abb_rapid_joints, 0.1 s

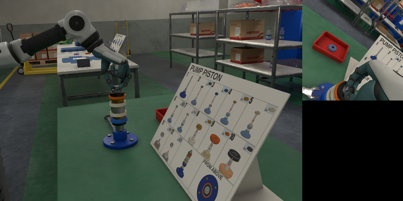R joints 34 28 76 20 -75 7, 578 -462 1003, -1 0 -100, 97 -25 -1, 11, tips 17 33 124, 23 58 124, 6 61 124, -9 40 59, -21 39 53. Torso joints 444. Base. Camera 333 -1316 1209, 38 88 -29, 91 -40 -4
MoveAbsJ [33.7,28.4,76.3,20.1,-75.3,7.3], vmax, fine, tool0;
g_MoveTo 11.2;
Set_thumb [16.6,33.3,123.6];
Set_index [23.1,58.5,124.2];
Set_middle [6.4,60.6,123.7];
Set_ring [-9.4,39.8,59.0];
Set_little [-21.0,39.5,53.0];
Set_torso [443.7];
Set_base [0.0,0.0,0.0];

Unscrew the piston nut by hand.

MoveAbsJ [37.8,33.5,69.5,41.9,-76.1,-22.7], vmax, fine, tool0;
g_MoveTo 0.0;
Set_thumb [14.7,48.8,118.1];
Set_index [22.1,53.1,122.3];
Set_middle [6.3,55.1,121.7];
Set_ring [-9.5,40.4,57.9];
Set_little [-20.8,40.4,52.0];
Set_base [0.2,-0.1,0.0];
